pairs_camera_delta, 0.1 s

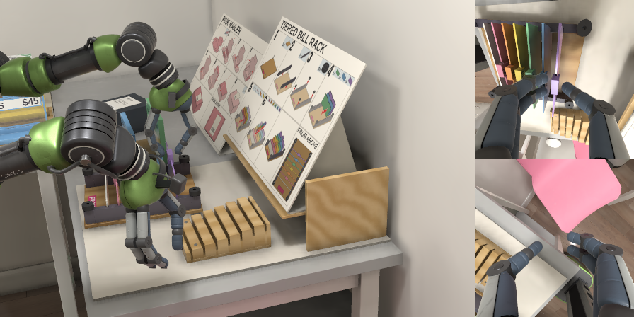R -112 145 1068, 27 92 28, -49 38 -78, 38, tips 0 -28 145, 12 27 146, -12 27 146. L -147 -23 1464, -5 94 35, 98 -1 18, 21, tips 0 20 146, 12 -18 147, -12 -19 147. Base. Camera 691, -5 -91 -41

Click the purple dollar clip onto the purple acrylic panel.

R: position x=+0 y=+0 z=+0 grip=+1 thumb thumb_x=+0 thumb_y=+1 thumb_z=+0 index index_x=+0 index_y=+0 index_z=+0 middle middle_x=+0 middle_y=-1 middle_z=+0 | L: position x=+0 y=-2 z=-1 grip=+1 thumb thumb_x=+0 thumb_y=+0 thumb_z=+0 index index_x=+0 index_y=+0 index_z=+0 middle middle_x=+0 middle_y=+0 middle_z=+0 | base forward=+0 left=+0 turn_left=+0.0
